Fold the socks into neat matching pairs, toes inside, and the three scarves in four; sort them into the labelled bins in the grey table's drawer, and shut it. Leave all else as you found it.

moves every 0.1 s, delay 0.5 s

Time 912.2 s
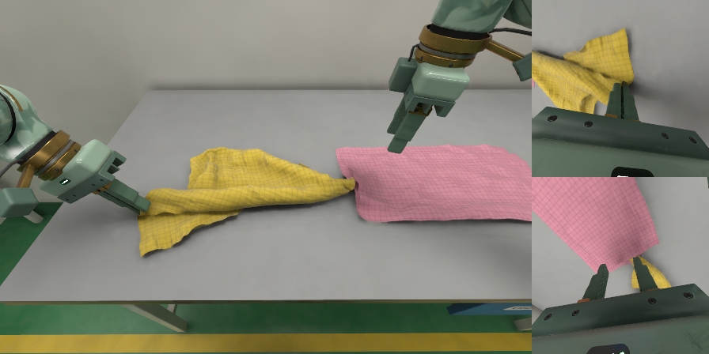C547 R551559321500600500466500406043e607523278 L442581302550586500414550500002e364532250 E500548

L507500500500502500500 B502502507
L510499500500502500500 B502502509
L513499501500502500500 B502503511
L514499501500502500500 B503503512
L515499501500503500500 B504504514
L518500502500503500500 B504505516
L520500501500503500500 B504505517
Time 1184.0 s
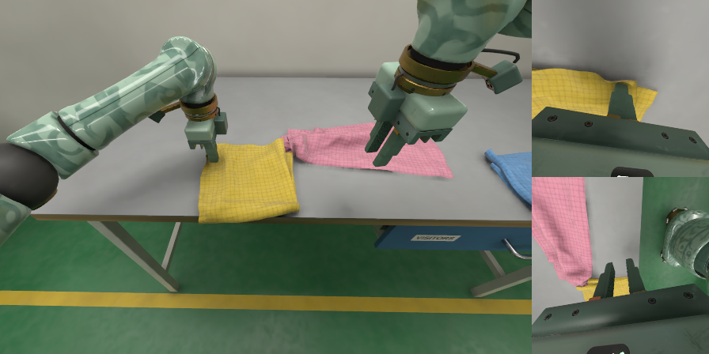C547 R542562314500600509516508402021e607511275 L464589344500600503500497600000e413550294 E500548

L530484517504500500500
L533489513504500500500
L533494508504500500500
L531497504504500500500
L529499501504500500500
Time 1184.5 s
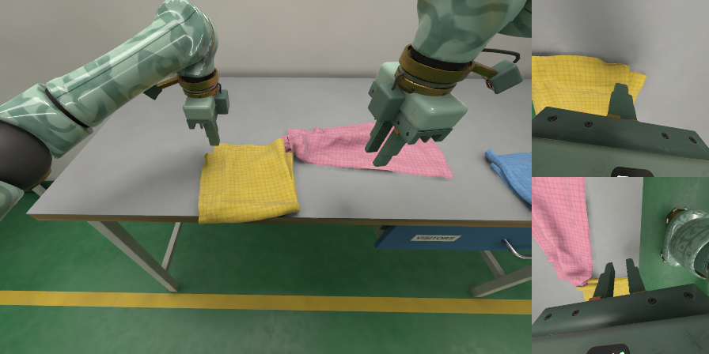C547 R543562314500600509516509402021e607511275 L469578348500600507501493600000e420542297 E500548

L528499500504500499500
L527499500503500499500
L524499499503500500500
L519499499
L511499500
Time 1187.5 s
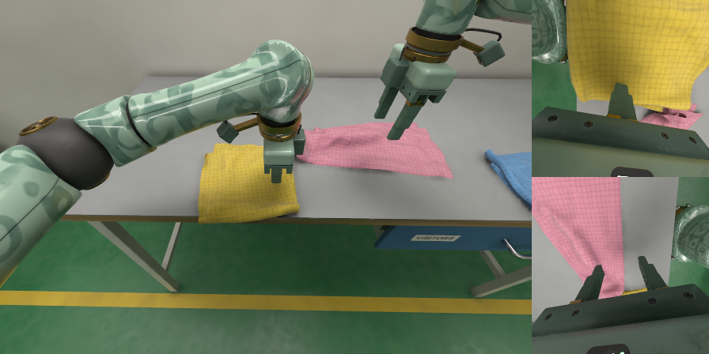C547 R557564340500600500502500400062e599513282 L501588323500600504501496600000e434547298 E500548

hold
R500499500
hold
L500500499
L500501499
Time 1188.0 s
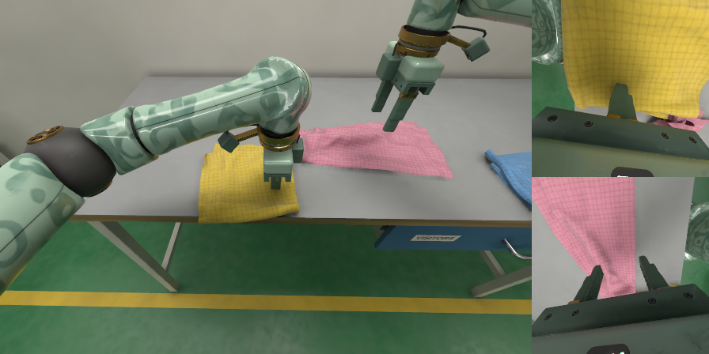C547 R558565346500600500500500400062e596513284 L501591323500600504501496600000e434549298 E500548

hold
hold
L500500500
L500501500
hold
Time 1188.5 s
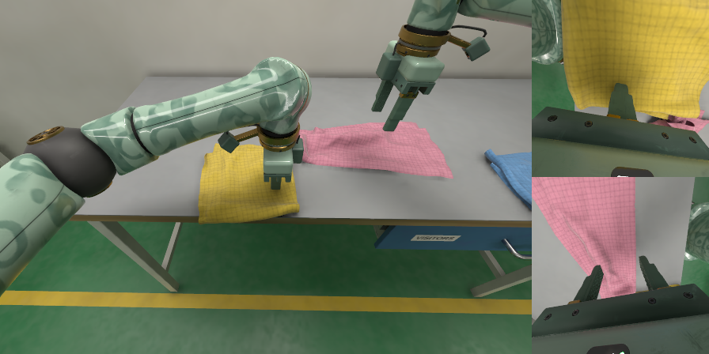C547 R558565346500600500499500400062e596513284 L501591323500600504501496600000e434549298 E500548

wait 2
L500501499
hold
L500501497
L499501495
L499501493
L499501493
L500501493
L500501493
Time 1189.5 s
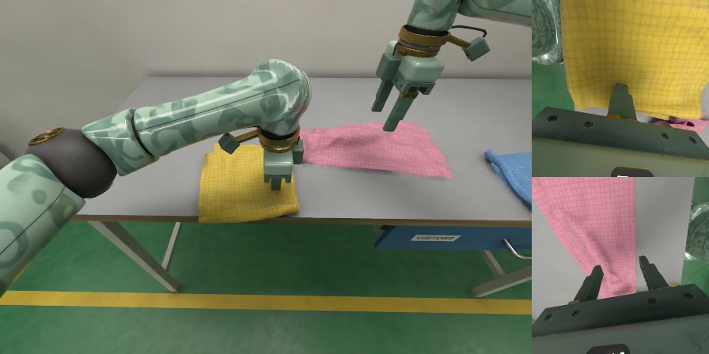C547 R558565346500600500499500400062e596513284 L501592323500600504501496600000e434550298 E500548

L499501493
L499501493
L499501493
L499501493
hold
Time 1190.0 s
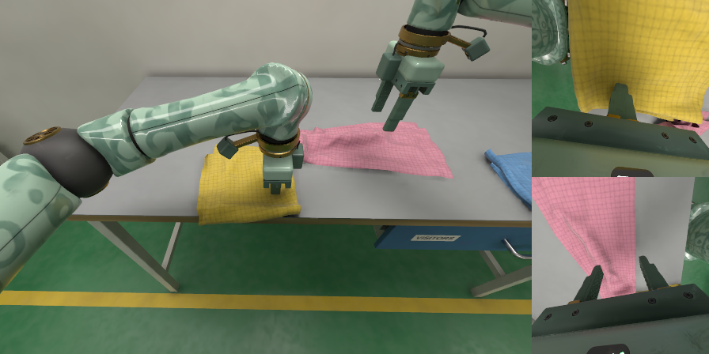C547 R558565346500600500499500400062e596513284 L501592319500600504501496600000e432549298 E500548

hold
hold
L500491499
L500481499
L500475499
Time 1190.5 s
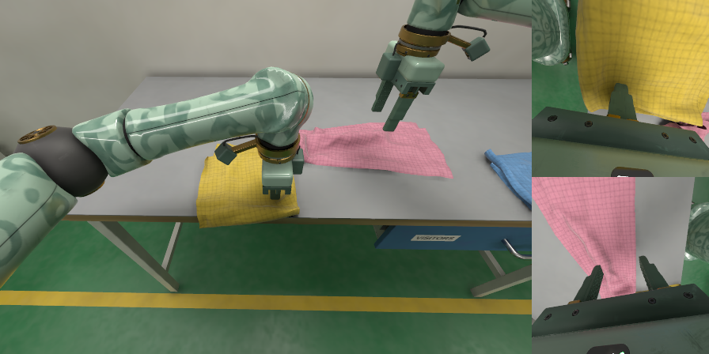C547 R558565346500600500499500400062e596513284 L501592317500600504501496600000e431549298 E500548

L498474500500500500510
R500500501 L492473503499500500509
R500500502 L484473507499500500507
R499499504 L474474513
R499499505 L467478517500500500510e476490497
R499500505 L465486518e477497496
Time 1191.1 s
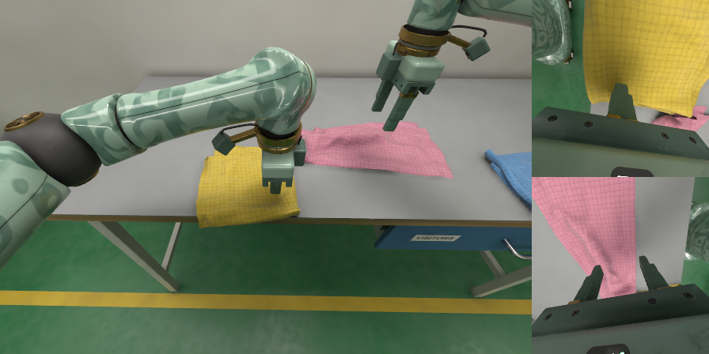C547 R558565346500600500499500400062e596513284 L501583316500600504501496600000e431541299 E500548

R500500506 L467493518500500501507e479501496
R499500506 L467497518
R498501506 L467499520499500500508
R496501507 L467499521
R495502507 L467499521499499501507
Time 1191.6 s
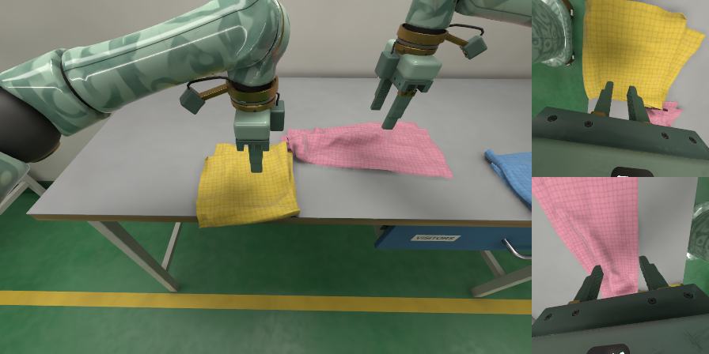C547 R558565348500600500500500400062e594514285 L488570323501600504501496600025e420533297 E500548

R495502507 L467499521
R494502507500499500500 L468499522499500500506
R493503507 L469499522
R493503507 L471499521500499500505
R494503506 L473499520500499501500
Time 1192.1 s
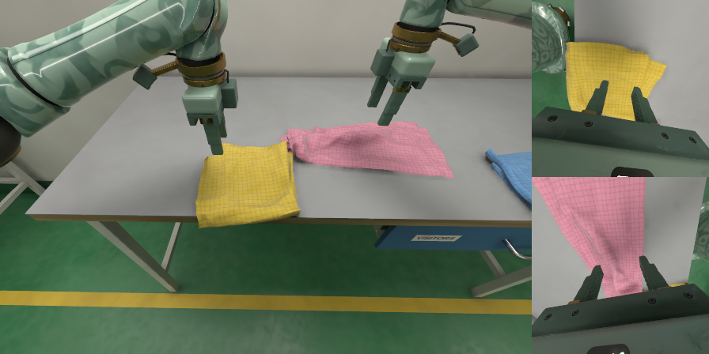C547 R557565352500600500499500400062e590514288 L470569334501600502501498600046e411535295 E500548

R494503506 L475499518500500501504
R494502506 L478500516e504505502
R495501505 L481500514500500500500
L490499508
hold
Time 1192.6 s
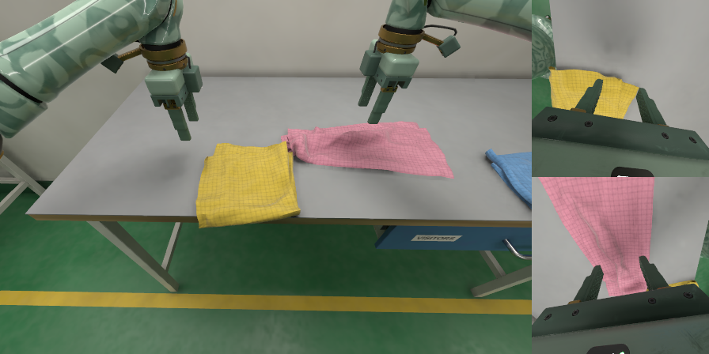C547 R553567356500600499500499400062e584516291 L452568346501600500500500600058e408536294 E500548

L500499499
hold
hold
B501494500
B504483499
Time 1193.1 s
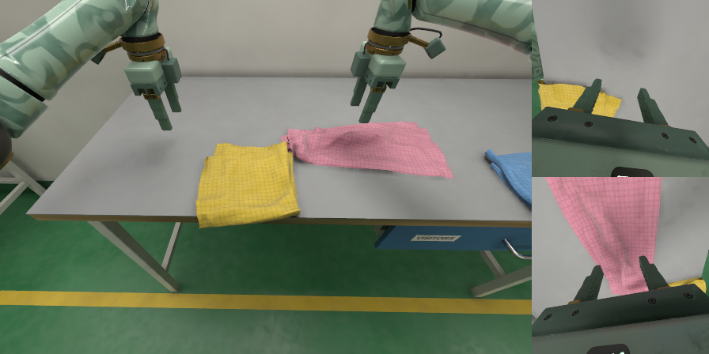C547 R551568359500600500500500400062e580517292 L443569353501600499500501600062e409537294 E500548

B507471499
B509460498
B510452498
B511446498
B512443498
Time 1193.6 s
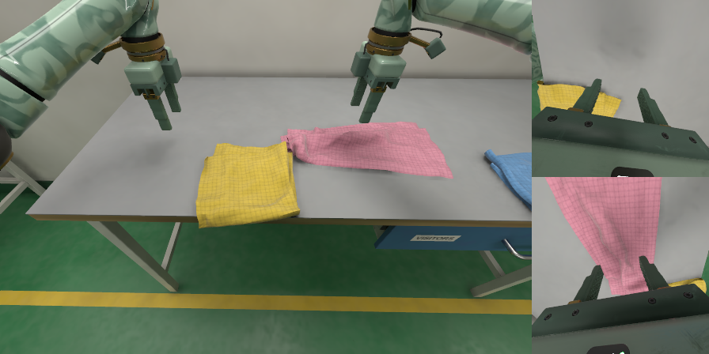C547 R551568359501600500500500400062e583517293 L443569353501600499500501600062e411537295 E500548

B513442498
R500500500 B513444497
B511449497
B509456498
B508465499
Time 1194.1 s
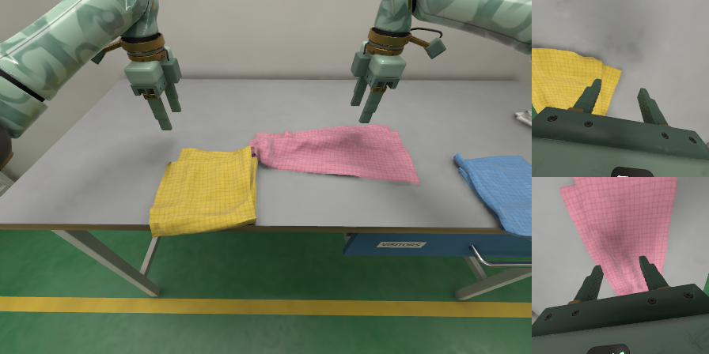C547 R551568359501600500500500400062e584517293 L443569353500600499500501600062e412537295 E500548

R498498499500500500500 B505476499
R498499499 B503488499
hold
hold
hold
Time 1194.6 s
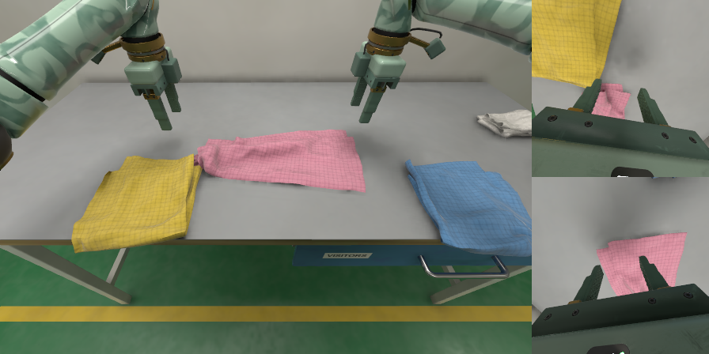C547 R551568359500600500500500400062e581517293 L443569353500600499500501600062e410537295 E500548

hold
hold
hold
L501499498
R499499498500497500500 L505498494500497500500
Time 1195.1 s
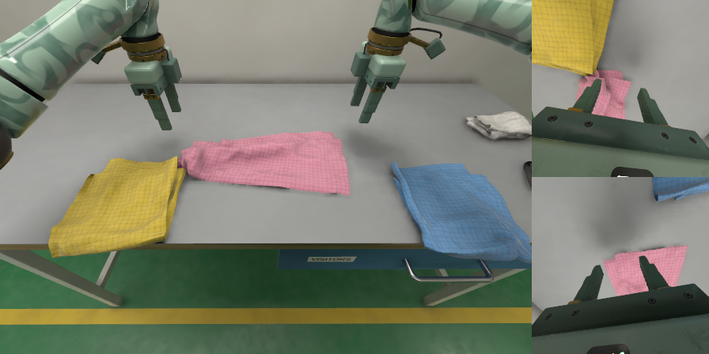C547 R551568359500600500500500400062e580517292 L443569353500600499500501600062e409537294 E500548

R498499496500493500500 L509498490500493500500
R497499494501491500500 L512498487500491500500
R497499494501490500497 L514497485500490500497
R496499494500489500500 L516496484500489500500
R496499493500488500500 L518497483500488500500
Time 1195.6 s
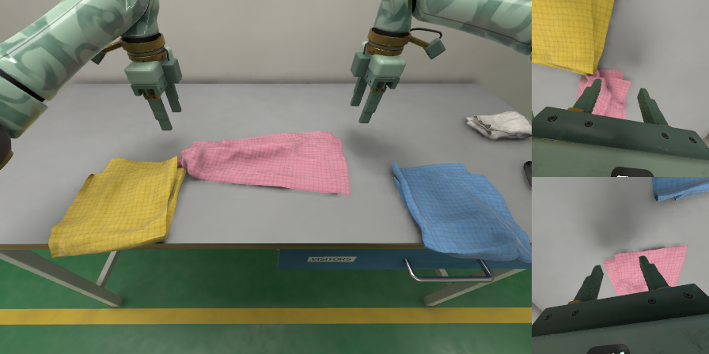C547 R550568359500600499502499400062e580517292 L444569352500600499498501600062e408537294 E500548

R495499493500488500500 L520498481500487500500
R495498493500487500500 L522498479500487500500
R494498492501486500500 L523498478500486499500
R494499491501485501496 L524498477500485499495
R494499491500485501500 L526498476499485500500
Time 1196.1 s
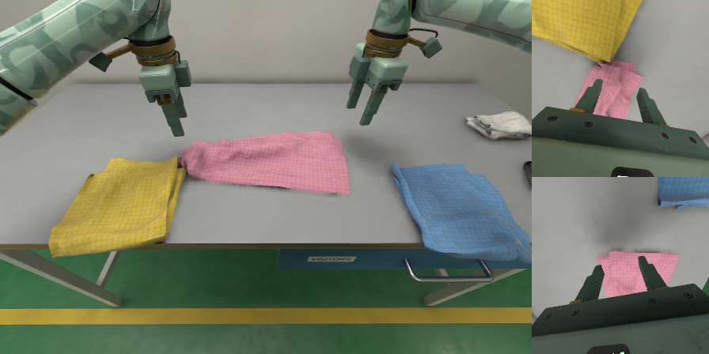C547 R549569356500600500522500403059e583516291 L452568344500600500478500598059e406534293 E500548

R493499491500485500500 L527498476499485500500
R493499491501485500500 L528499475500485500500
R493499490501485500500 L528500475500485500500e512493503
R492499490500486500500 L530500475500486500500
R491500491500486500495 L530500475500486499496
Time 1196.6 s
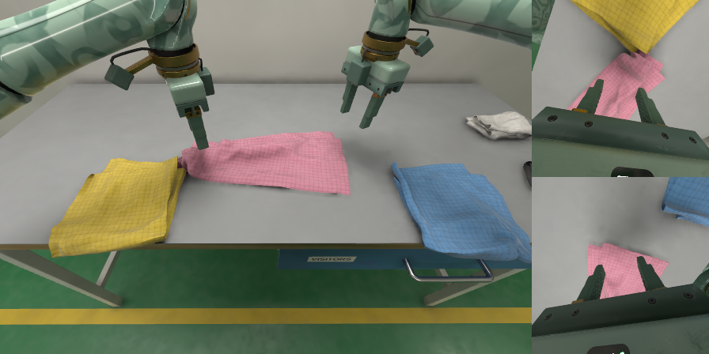C547 R545568352500600500548500412055e585515290 L466567332500600500452500588054e407528293 E500548

R491500491500486500500 L530500475500486499500
R492500490500486500500 L530501475499486500500
R492500491500487500500 L530501475499487500500
R492500491501488500500 L530501476500488499500
R491500491501488500500 L529501477500488499500
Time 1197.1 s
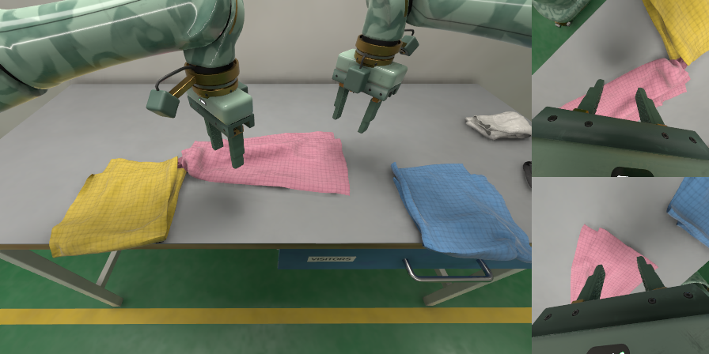C547 R541569347500600500571500429051e586514289 L482568319500600501429499571050e415523295 E500548

R492500492500489501497 L527501478500489500497
R493500493500490501500 L525501480500490500500e523496501
R493500493500490500500 L523502482500490499500e522496500
R493500494500491500500 L521502484500492499500e519496499
R494500494500493500500 L517500486500493500500
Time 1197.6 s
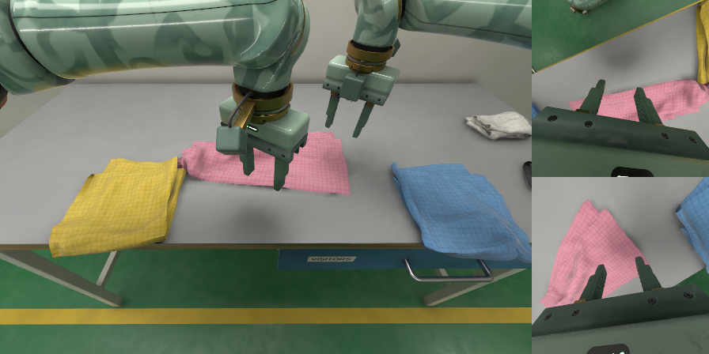C547 R536569342501600500586500449050e587513289 L498569306500600500414500551050e427516296 E500548

R497500496 L510500491
R499500498500499500500
hold
L500499500
hold
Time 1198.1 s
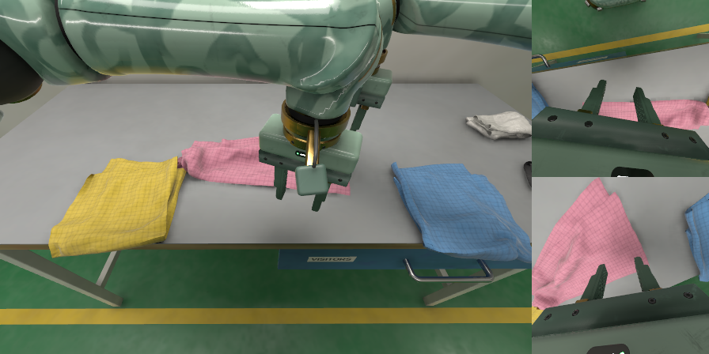C547 R533570339500600500594500465047e586513289 L510570297499600501406499535047e439513295 E500548

hold
hold
R501499499
hold
hold
hold
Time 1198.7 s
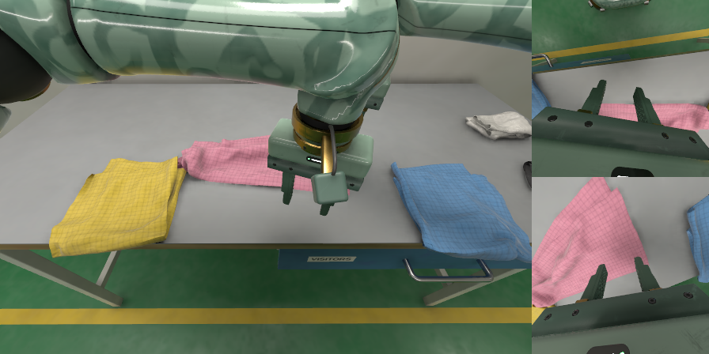C547 R533570339500600500594500466047e586513289 L511570296500600500406500534047e439513295 E500548

B501499501
B502498505
R500500500 B504496510
B507493515
B510491519
B512489523
B514487527
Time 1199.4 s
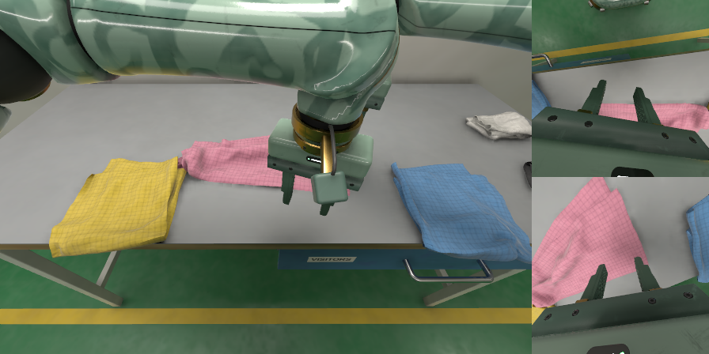C547 R533570339500600500594500466047e586513289 L511570296500600500406499534047e439513295 E500548

B515486531
B516485533
B517485534
B517484535
B517484535
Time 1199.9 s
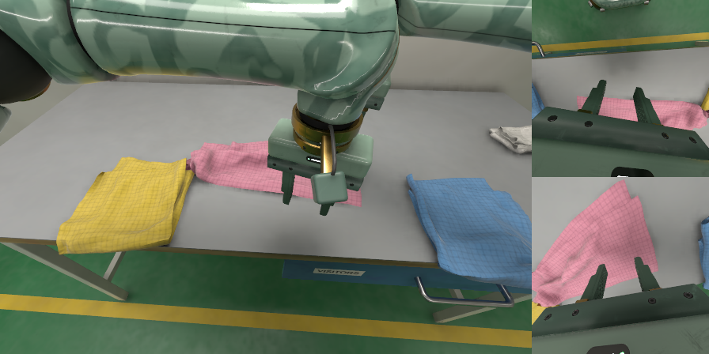C547 R533570339500600500594500466047e586513289 L511570296500600500406500534047e439513295 E500548

B517485534
B516485532
B515486530
B514488527
B512489524
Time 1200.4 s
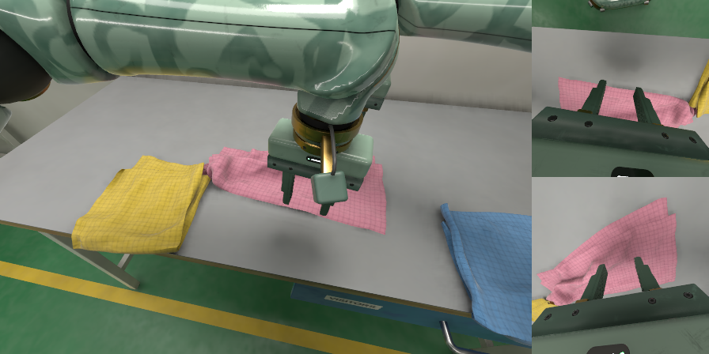C547 R533570339500600500594500466047e586513289 L511570296500600500406500534047e439513295 E500548

B509491520
B507493515
B505496509
B502498504
hold
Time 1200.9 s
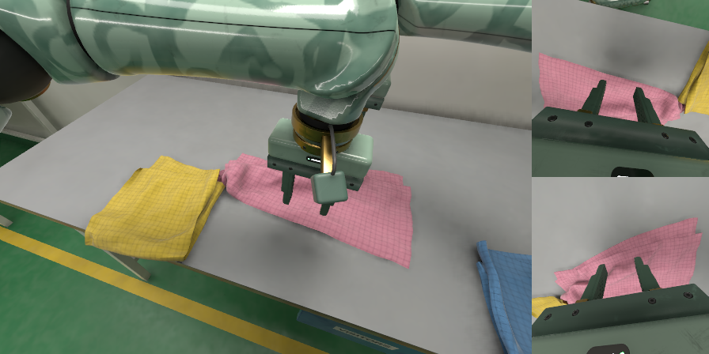C547 R533570339500600500594500466047e586513289 L511570296500600500406500534047e440513295 E500548

hold
hold
hold
R500504497500501500500 L502504500500501500500
R499509495499501500500 L503509500
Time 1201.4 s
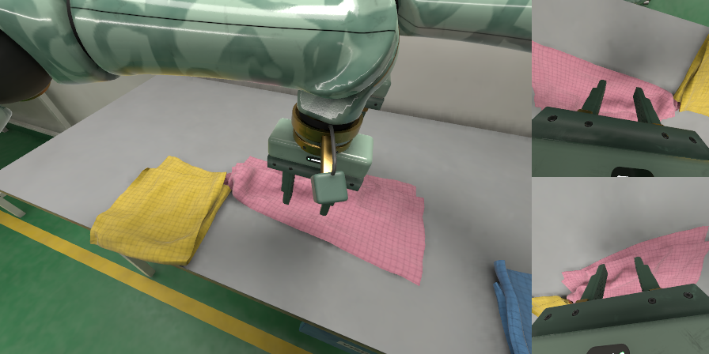C547 R533570339500600500594500466047e586513289 L511570296500600500406500534047e439513295 E500548

R499513494498502501500 L504513501500502500500
R499515494498503501500 L504515501
R499516493 L505517500500502500500
R498518493498502500500 L505519501500503499500
R498519495498503500500 L503519501500503499500
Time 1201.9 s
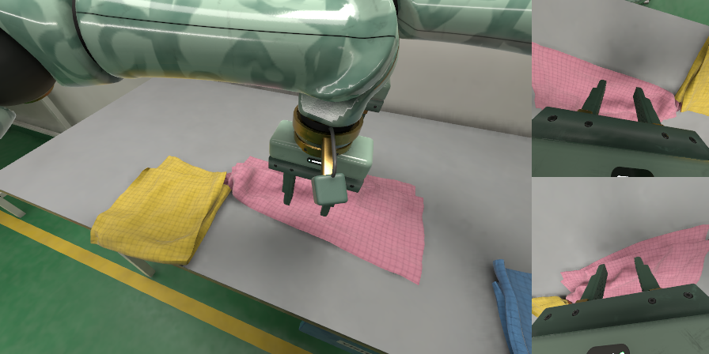C547 R533572338500600499594500465047e587514289 L512572297500600500406499535047e440514296 E500548

R499519496498502501500 L502518501500502500500
R499517495499501501500 L502517500
R499516496 L502517500
R500514498 L502514500
R500511499 L501511499
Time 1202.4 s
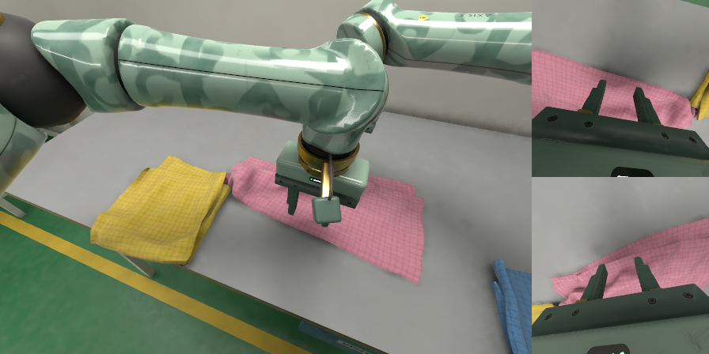C547 R532582335499600496592499460047e588520290 L514582297500600500408500540047e442522297 E500548

R500506498 L500506499
hold
L500499500500500500497
L500499500500500500496
hold
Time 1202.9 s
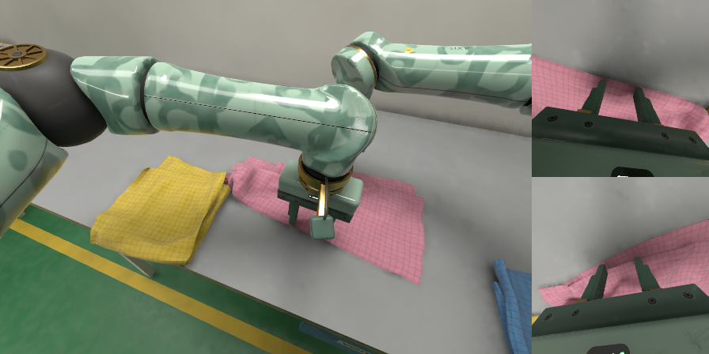C547 R532591333498600495592500460047e589525291 L515590298500600500408500540047e444528298 E500548

L500500499500500500503
hold
hold
hold
R500500500
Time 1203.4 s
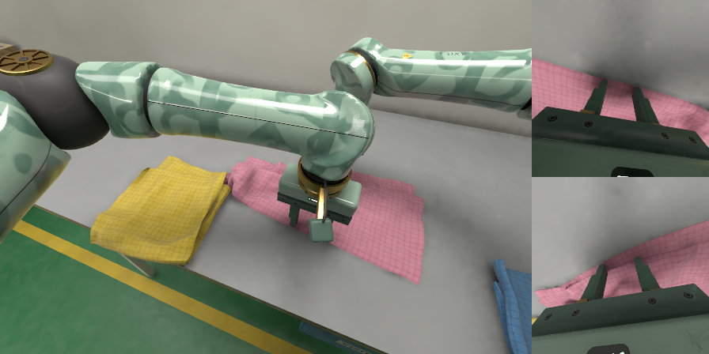C547 R532591333498600495592500460047e589525291 L515591298500600500408500540043e444528298 E500548

R500501500 L500500499
R500502499 L500502499
R500503499 L500502500
R500503499 L500501500
R500503499 L500502499
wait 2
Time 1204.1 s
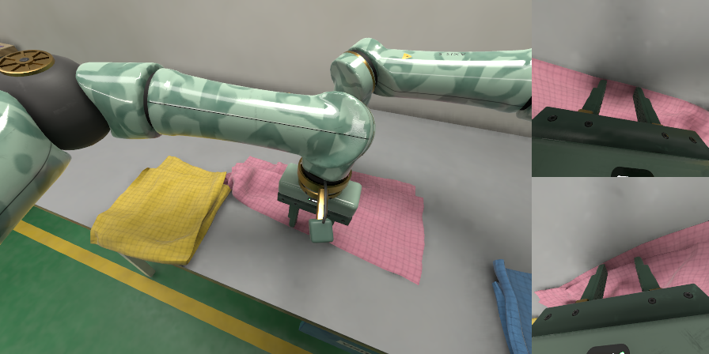C547 R532591333498600495592500460047e589526291 L515591298500600500408500540046e444528298 E500548

R500503500500500500497
hold
hold
R499502500
R499502501
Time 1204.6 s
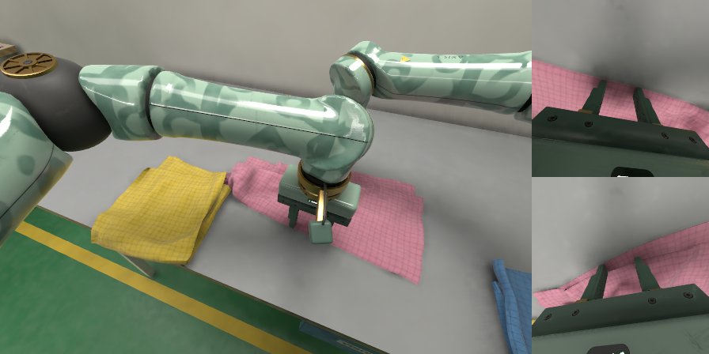C547 R532592333498600495592499460047e589526291 L515592298500600500408500540046e444529298 E500548

R500502503
R501502505500500501503
R502503506
R503503506
R503503506
R503503506 L500502500
R503503506
